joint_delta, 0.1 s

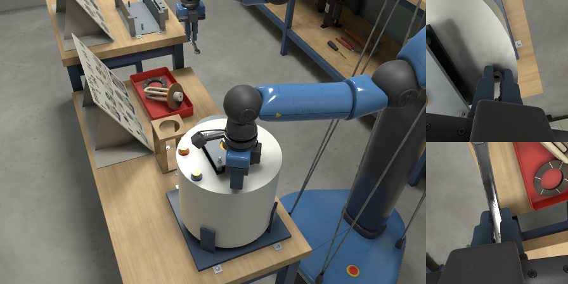R joints 63 25 66 0 -91 -136, 309 -663 930, -1 0 -100, 95 -30 -1, 13. L joints -20 30 66 0 -96 160, 578 32 975, 0 0 -100, 64 77 0, 12. Torso joints 836. Base. Camera 955 526 1691, -38 -61 -69, -85 52 1

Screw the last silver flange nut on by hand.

R500500500500500500487 L499502508500491501488
